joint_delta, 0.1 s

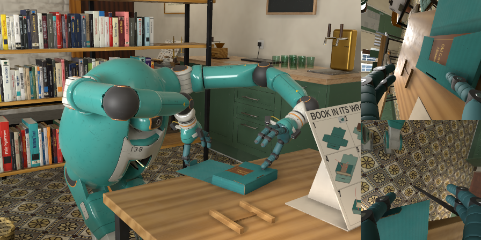R joints 117 46 -84 128 87 -50 10, 316 88 842, -12 49 -86, -11 86 50, 95, tips 0 -56 145, 12 56 147, -12 56 147. L joints 114 64 -94 74 -15 61 105, 589 77 912, -12 -85 -51, -19 53 -83, 95, tips 0 57 145, 12 -56 147, -12 -56 147. Torso joints 366. Base. Camera 1266 -992 1308, -67 70 -23, 72 70 1

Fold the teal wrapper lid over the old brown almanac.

R497491487483493509488501t500500500i500501500m500500500 L501501500501499500501506t500505499i500500500m500500500 T499 B500500500
